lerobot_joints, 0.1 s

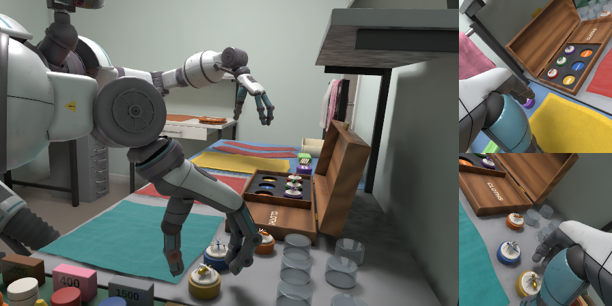R joints 130 91 -101 126 74 -50 20, 606 -404 829, 0 0 -100, 94 35 0, 66, tips 21 15 153, 30 101 154, 5 101 154. L joints 102 77 -52 112 95 -69 -6, 678 376 967, 0 0 -100, -77 64 0, 119, tips 22 14 152, 30 -130 154, 6 -130 154. Torso joints 291. Camera 648 -844 1096, -3 98 -22, 100 5 6
{"right_j1.pos": 130.0, "right_j2.pos": 90.7, "right_j3.pos": -100.7, "right_j4.pos": 126.0, "right_j5.pos": 74.2, "right_j6.pos": -49.5, "right_j7.pos": 20.2, "right_grip.pos": 55, "right_thumb_x.pos": 21.3, "right_thumb_y.pos": 14.7, "right_thumb_z.pos": 153.3, "right_index_x.pos": 30.1, "right_index_y.pos": 101.0, "right_index_z.pos": 154.4, "right_middle_x.pos": 5.4, "right_middle_y.pos": 100.8, "right_middle_z.pos": 154.0, "left_j1.pos": 102.3, "left_j2.pos": 76.9, "left_j3.pos": -51.7, "left_j4.pos": 112.3, "left_j5.pos": 94.8, "left_j6.pos": -69.5, "left_j7.pos": -6.3, "left_grip.pos": 100, "left_thumb_x.pos": 21.6, "left_thumb_y.pos": 13.5, "left_thumb_z.pos": 151.9, "left_index_x.pos": 29.9, "left_index_y.pos": -129.7, "left_index_z.pos": 153.6, "left_middle_x.pos": 5.8, "left_middle_y.pos": -130.2, "left_middle_z.pos": 154.5, "t1.pos": 290.8}

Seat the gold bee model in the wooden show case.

{"right_j1.pos": 128.5, "right_j2.pos": 90.5, "right_j3.pos": -101.4, "right_j4.pos": 125.8, "right_j5.pos": 72.5, "right_j6.pos": -47.8, "right_j7.pos": 20.9, "right_grip.pos": 55, "right_thumb_x.pos": 21.4, "right_thumb_y.pos": 14.4, "right_thumb_z.pos": 153.1, "right_index_x.pos": 30.0, "right_index_y.pos": 100.5, "right_index_z.pos": 154.7, "right_middle_x.pos": 5.4, "right_middle_y.pos": 100.5, "right_middle_z.pos": 154.3, "left_j1.pos": 102.3, "left_j2.pos": 76.9, "left_j3.pos": -51.7, "left_j4.pos": 112.3, "left_j5.pos": 94.8, "left_j6.pos": -69.5, "left_j7.pos": -6.3, "left_grip.pos": 100, "left_thumb_x.pos": 21.6, "left_thumb_y.pos": 13.5, "left_thumb_z.pos": 151.9, "left_index_x.pos": 29.9, "left_index_y.pos": -129.7, "left_index_z.pos": 153.6, "left_middle_x.pos": 5.8, "left_middle_y.pos": -130.2, "left_middle_z.pos": 154.5, "t1.pos": 290.8}
